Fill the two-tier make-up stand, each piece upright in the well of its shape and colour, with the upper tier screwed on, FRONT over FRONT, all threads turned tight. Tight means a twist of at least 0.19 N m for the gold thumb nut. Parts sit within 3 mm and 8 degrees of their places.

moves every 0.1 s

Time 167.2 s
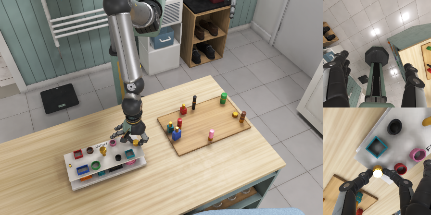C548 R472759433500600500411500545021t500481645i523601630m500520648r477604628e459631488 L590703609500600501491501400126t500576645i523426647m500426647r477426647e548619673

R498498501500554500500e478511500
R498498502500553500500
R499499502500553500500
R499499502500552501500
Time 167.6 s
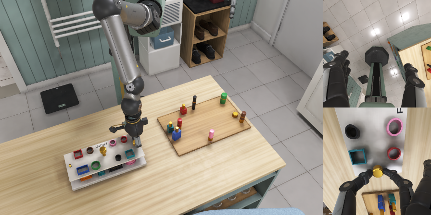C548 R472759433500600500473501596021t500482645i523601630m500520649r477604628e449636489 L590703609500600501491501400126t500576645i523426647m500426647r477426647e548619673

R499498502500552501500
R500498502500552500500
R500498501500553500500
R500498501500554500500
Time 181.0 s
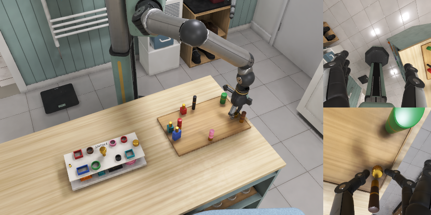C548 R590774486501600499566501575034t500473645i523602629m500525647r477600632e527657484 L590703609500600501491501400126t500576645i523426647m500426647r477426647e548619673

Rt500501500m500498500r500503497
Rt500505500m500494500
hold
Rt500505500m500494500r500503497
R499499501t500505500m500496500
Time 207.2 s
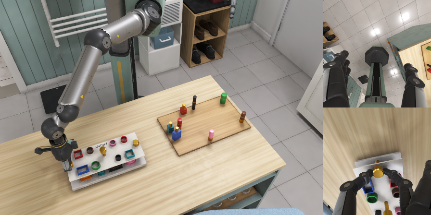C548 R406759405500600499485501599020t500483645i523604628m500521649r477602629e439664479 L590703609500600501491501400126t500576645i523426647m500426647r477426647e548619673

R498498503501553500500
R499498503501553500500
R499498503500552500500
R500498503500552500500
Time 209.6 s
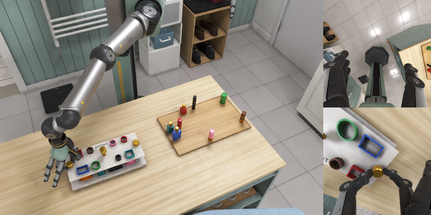C548 R406759406500600500452500412021t500482646i523604628m500520649r477602629e442679474 L590703609500600501491501400126t500576645i523426647m500426647r477426647e548619672

R500498499t500499500m500501500
R500497499500496500500
R500498500499477500500m500502500
R500498501499457500500t500500499
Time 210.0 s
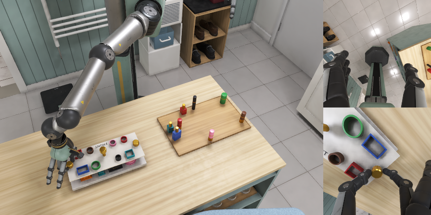C548 R406759406500600500474500404025t500479646i523604628m500521649r477602629e442678475 L590703609500600501491501400126t500576645i523426647m500426647r477426647e548619673

R499498502499449499500t500498499m500504500
R498499502500447500500t500495499m500505499
R498499501500447500500t500495499i500499501m500503499
R500499501499447499500t500497499m500501498
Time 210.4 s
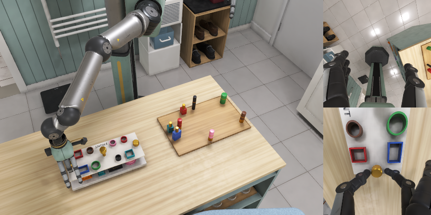C548 R406759405500600500552500414033t500474645i523604628m500525648r477602629e439671477 L590703609500600501491501400126t500576645i523426647m500426647r477426647e548619673

R500499502499447499500t500499500m500499499
R499498502499448500500t500501500
R499499502499448500500
R499499501499448500500
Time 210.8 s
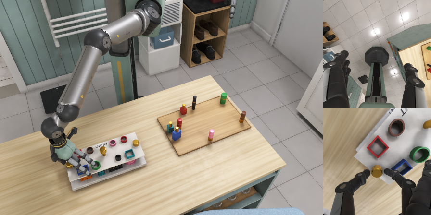C548 R406759406500600500598500478032t500475645i523603629m500524647r477602629e439664479 L590703609500600501491501400126t500576645i523426647m500426647r477426647e548619673

R499499501500448500500m500499500
R499499501500449500500
R499499501499449499500
R499499501499448499500
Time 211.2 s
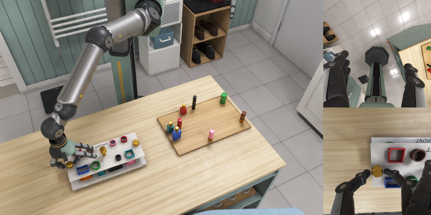C548 R406759406500600500584500555031t500475645i523603629m500523647r477602629e441661479 L590703609500600501491501400126t500576645i523426647m500426647r477426647e548619673

R499499502499447500500
R499499501499448500500
R499498501500448500500
R499499501500448500500
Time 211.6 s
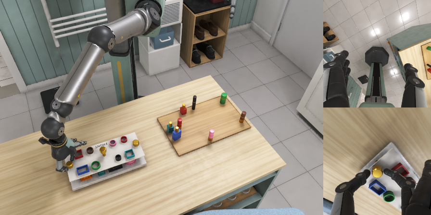C548 R406759406500600500518500598031t500475645i523603629m500523647r477602629e443660478 L590703609500600501491501400126t500576645i523426647m500426647r477426647e548619673

R499499501499448499500e500503499
R499499501499448499500
R499499502499449500500e499500500
R499499502500448500500
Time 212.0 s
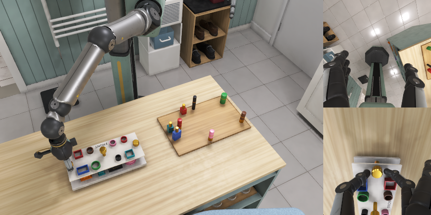C548 R406759406500600500443500582031t500475645i523603629m500523647r477602629e443660478 L590703609500600501491501400126t500576645i523426647m500426647r477426647e548619673

R500498501500448500500e499502500
R500499501500447500500
R500499502500447499500e499501501
R499499502500447500500
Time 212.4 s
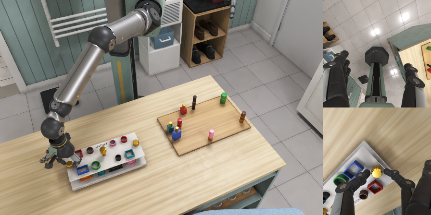C548 R406759406500600500401500515031t500475645i523603629m500523647r477602629e443661478 L590703609500600501491501400126t500576645i523426647m500426647r477426647e548619673

R499499501499447500500e500501499
R499499501499451500500
R500499501500471499500
R499499502500490500500
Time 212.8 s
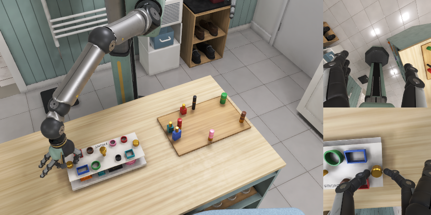C548 R406759406500600500409500460031t500475645i523603629m500523647r477602629e444661477 L590703609500600501491501400126t500576645i523426647m500426647r477426647e548619673

hold
hold
R500499501t500504501i500501499m500497501
Rt500503501
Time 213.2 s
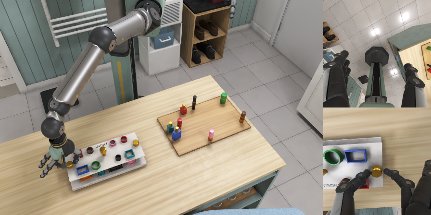C548 R406759406500600500409500459028t500476645i523603629m500522647r477602629e444661477 L590703609500600501491501400126t500576645i523426647m500426647r477426647e548619673

Rt500503501
Rt500505500m500497500
Rt500505500m500496500
Rt500505500
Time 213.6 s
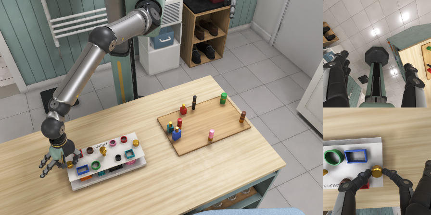C548 R406759406500600500409500460022t500479646i523604628m500519648r477602629e444661477 L590703609500600501491501400126t500576645i523426647m500426647r477426647e548619673

Rt500505500m500496500
Rt500506499m500495499
Rt500507499
Rt500509498
Rt500510497
Rt500510496
R498499501500503500500t500510496
R498499501500522500500
